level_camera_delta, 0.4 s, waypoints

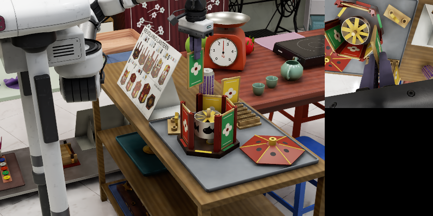R 93 595 1615, 0 100 1, -69 -1 73, 4. Base. Camera 894, -1 44 90, 100 2 0

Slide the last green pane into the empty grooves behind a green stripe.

R484522486499496500496 B500500500
